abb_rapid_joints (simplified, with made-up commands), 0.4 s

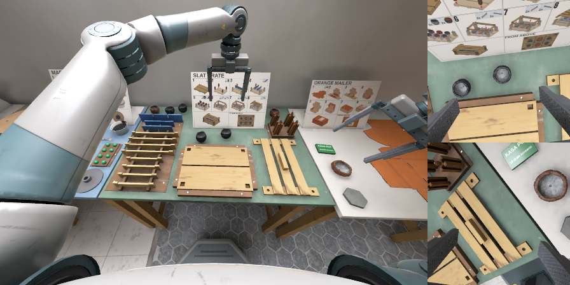R joints 30 93 -22 112 -68 80 -110, 459 -490 203, 16 36 -92, -73 -58 -35, 128. L joints 103 1 -94 60 -77 94 -121, 692 -60 242, 0 0 -100, 0 -100 0, 128. Torso joints 685. Base. Head 0 49. Camera 133 -4 583, 66 0 -75, 0 -100 0
T_ROB_R: MoveAbsJ [30.2,93.2,-21.9,111.9,-68.0,80.2,-110.2], v10, fine, tool0;
T_ROB_R: g_MoveTo 128.0;
T_ROB_L: MoveAbsJ [103.5,1.0,-93.9,60.0,-76.6,93.5,-121.0], v10, fine, tool0;
T_ROB_L: g_MoveTo 128.0;
Set_torso [684.8];
Set_base [0.0,0.0,0.0];
Set_head [0.0,48.7];

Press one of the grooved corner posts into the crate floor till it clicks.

T_ROB_R: MoveAbsJ [44.0,81.1,-32.6,106.7,-70.6,84.9,-98.9], v150, fine, tool0;
T_ROB_L: MoveAbsJ [103.5,1.0,-93.9,60.0,-76.5,93.6,-121.0], v10, fine, tool0;
